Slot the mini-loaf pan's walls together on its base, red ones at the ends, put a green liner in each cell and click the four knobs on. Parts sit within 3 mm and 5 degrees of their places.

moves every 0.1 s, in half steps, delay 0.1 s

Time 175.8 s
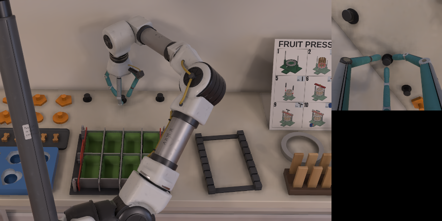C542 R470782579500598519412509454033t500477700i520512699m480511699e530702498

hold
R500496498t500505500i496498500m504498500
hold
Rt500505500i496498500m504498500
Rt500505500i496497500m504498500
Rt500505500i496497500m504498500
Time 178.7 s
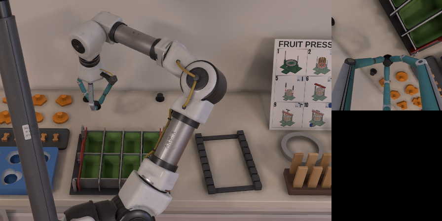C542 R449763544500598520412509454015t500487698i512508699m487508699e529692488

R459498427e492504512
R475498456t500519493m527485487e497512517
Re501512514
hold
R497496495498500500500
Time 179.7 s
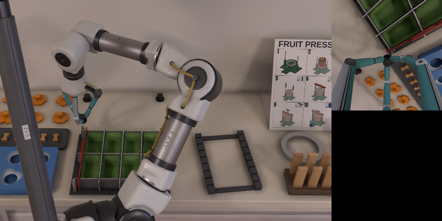C542 R443764532500598519412509454015t500487698i512508699m487508698e527692490

R499528496
R499524496
R499520496
R500514498
hold
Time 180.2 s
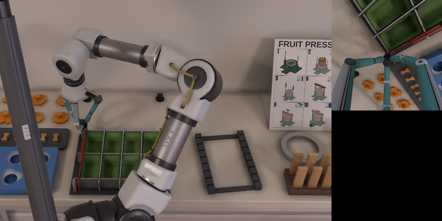C542 R442769532500598519412509454015t500487698i512507699m487508698e527693491

hold
Ri473485487m527485488
hold
hold
R497506496
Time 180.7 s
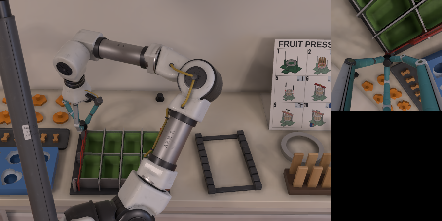C542 R443770532500598519412509454015t500487698i512508699m487508698e527693491

R497512496
R497520496
R498526498
R500532498
R500536500t500522492i475486489m527486488
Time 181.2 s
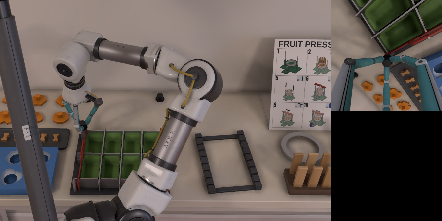C542 R442771532500598519411509454015t500486698i511506697m486506698e527693491

hold
hold
hold
R500518500
R500506500
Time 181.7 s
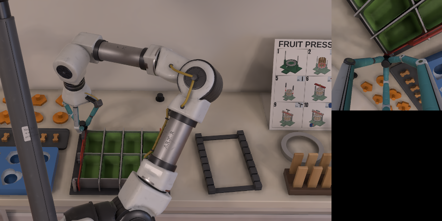C542 R442772532500598520412509454013t500486698i509505695m486506698e527693491

R498498498e505508505
R498492498500500500500
R497490496
hold
hold
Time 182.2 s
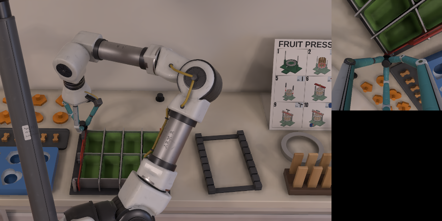C542 R442771532500598519412509454014t500486698i510506697m486507698e527694491

hold
Rt500511496i488493495m514492495
R497496496t500501500i499500500m500500501
Rt500499500i500501500m499501500
R499496496t500499500i501501500m499501500
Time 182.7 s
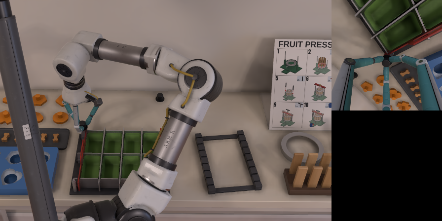C542 R442771532500598519412509454018t500484699i512507697m485507699e527693491

R499480496t500499499i501501499m499501499
R500456498t500499499i501501499m498501499
R499422504t500495500i505503501m496503500
R497402517i506503502e488484490
R496402542t500496501i505503502e478488500
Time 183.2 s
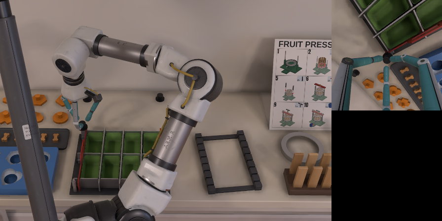C542 R442763532500598519412509454027t500479699i516509698m481510699e527691489

R494416569502500500500e469498519
R491446598i502501501m499501501e464518546
R491470616e457528560
R492488628m500501500e451530561
R492496632e444526556
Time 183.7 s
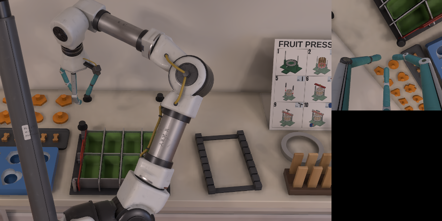C542 R441750549500598519412509454033t500477700i520512700m479511700e519693496

R490504631e443532559
R491514626504500499500e446546566
R493544607e460554563
R495572585e479564559
R496596552e501562547
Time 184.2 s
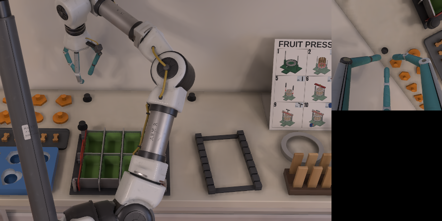C542 R439754574500598519412509454033t500477700i520512700m480512699e509700507

R497606525
R498596509502500502500
R498576500
R499546496
R499522496
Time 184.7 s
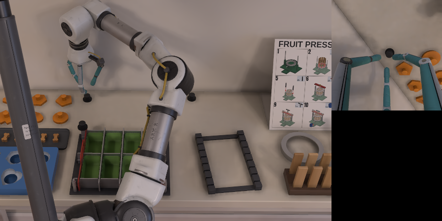C542 R439773580500598520412509454033t500477700i520512700m480512699e512708512

hold
hold
hold
R500514498
R500528498502500498500
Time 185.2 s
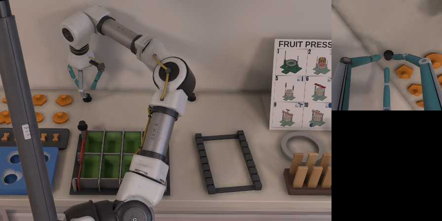C542 R439775580499598521412509454033t500477700i520512700m480512699e512708512

R500538498
R500536498
R499524496
hold
hold
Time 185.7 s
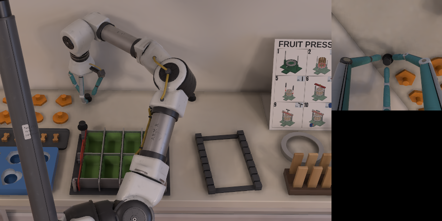C542 R439782580500598521412510454033t500477700i520512700m480512699e513709513

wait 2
Rt500505500i496497500m504498500
hold
Rt500505500i495497500m504498500
Rt500505500i495498500m504498500
Rt500505500i495498500m504498500
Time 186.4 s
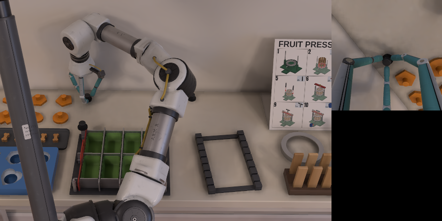C542 R439782580500598521412510454022t500483700i515509700m484509699e513710513

Rt500501500i499500500m504497500
Rt500505498i493496497m506496498
Rt500513495i482489492m516490493
Rt500516494i481489492m519489492
Rm518489492
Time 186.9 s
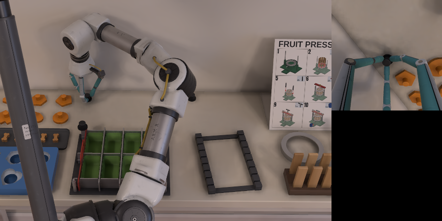C542 R439782580500598521412510454016t500486699i512507699m487508699e513710513

hold
Ri483489493
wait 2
R499476494
R500452490500498500500e498496498
R500422471500496500500e507484486
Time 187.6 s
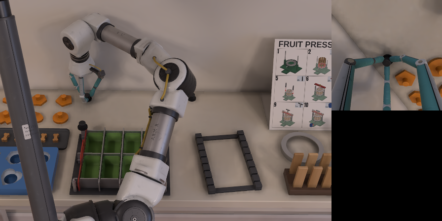C542 R439781580500598521412510454016t500486699i512507699m487508699e513709512

R501404447500492500500e514476479
R503406416500488500500m517488492
R504420389500484500500
R506444370500484500500
R506464362500484500500e558488462
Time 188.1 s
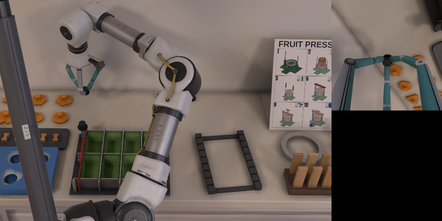C542 R440764566498598521415510448016t500486699i512507699m487508699e519702505

R505480356500484500500e554494464
R505490354498482500500t500516494i481487492m520486491e555502468
R504496352498482498500t500519493i478486490m523484489e549500468
R504496352498482498500t500521492i476484489m525483487e543498469
R506498352498484498500e539498470
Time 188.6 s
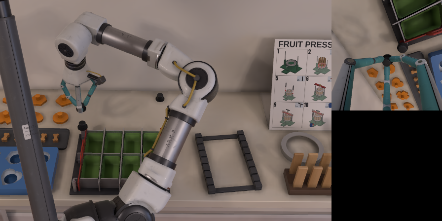C542 R441761538496598521422510438015t500486699i512507699m487508699e530700497

R506498352498484500500e537498470
R506498352498484500500e531498471
R504498352498482500500e527494472
R504498352498482498500e521492473
R505500354498482498500e517488472
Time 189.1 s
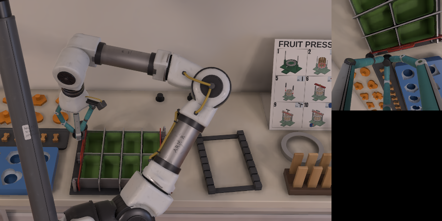C542 R442761508493598521430510430015t500486699i512507699m488508698e536698490

R505502356498484498500t500517494i480487491m520485490e513486473
R505504364498484500500t500519493i477485490m523483489e509486474
R505508385498488500500t500521492i476484489m524482488e506486478
R505510413498490500500e503492485
R501508447e503498493
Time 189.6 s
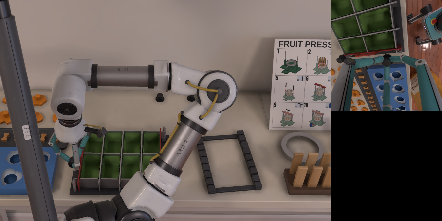C542 R443762482491598520437510423015t500486699i512507699m487507699e536694484

R501504473t500514495i485489494m517487492e504506501
hold
hold
Rt500515495
hold
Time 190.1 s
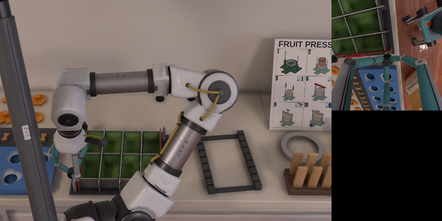C542 R444763477491598519439509421016t500486699i512507699m487507699e536694484

R497506496
R497518496502502498500
R497526495
R497528496
R499526496
R500524498
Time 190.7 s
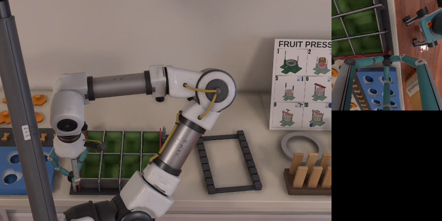C542 R443768477492598519438510422016t500486699i512507699m487507699e535693484

R499518496
hold
hold
hold
hold
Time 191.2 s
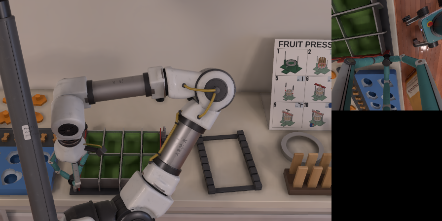C542 R443770477492598519438510422016t500485699i512507699m487507699e535693484

hold
R498506498
R498514498
R500520498t500516494i483488493m518487491e503514516
R500526498t500519493i481487492m521486490
R500532500t500522492i479487491m523485489
R500534500t500523492i475487489m526487489
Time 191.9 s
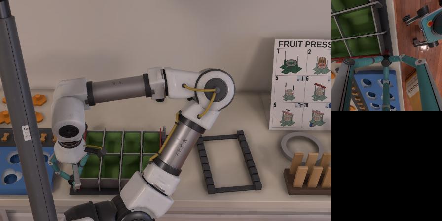C542 R443771476491598519438510422014t500484699i510504696m486505698e535693485

R498532502
Ri479489493
R499528504
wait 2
R498516502
R498504500
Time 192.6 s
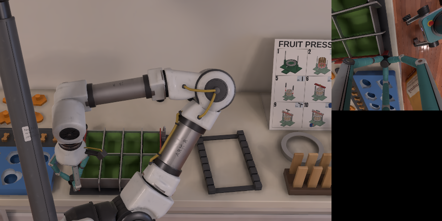C542 R443772476491598520438510422013t500484699i508503694m486505697e535693485

R498496498
R498492498
R499492496
R497492496
hold
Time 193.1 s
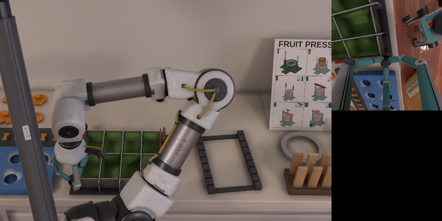C542 R444772476492598519438510422013t500485699i508504696m486506698e535693485

Ri478487491m527486488
R497494496
hold
Rt500511496i488494496m514493495
R497496496t500501500i500500501m501500500
Rt500499500i501501500m499501500
R498500498t500499500i501501500m499501500
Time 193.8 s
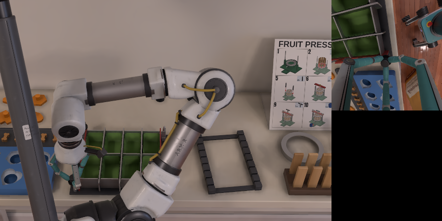C542 R443771476492598519438510422018t500482700i510505697m484507699e535693484

R498488498t500499499i501501500m499501500
R498466498t500499499i502502500m498501500e511508502
R500436502t500496499i507505501m496503500e515506495
R504406509500504500500t500496500i508505501m497503500e518504488
R516398527502506500500i506504502m498503501e526510489
R531408553502510500500t500499501e538524494
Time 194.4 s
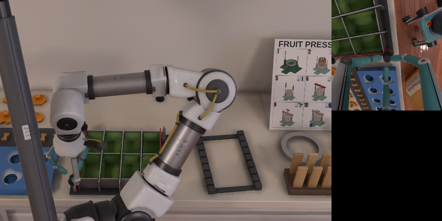C542 R444761477492598519438510423031t500477699i518510698m480510699e536692482

R547434580502512500500i501501501e548544506
R560462602500512500500
R566482615500512500500
R570494621502512500500
R570498621502514500500e548566515
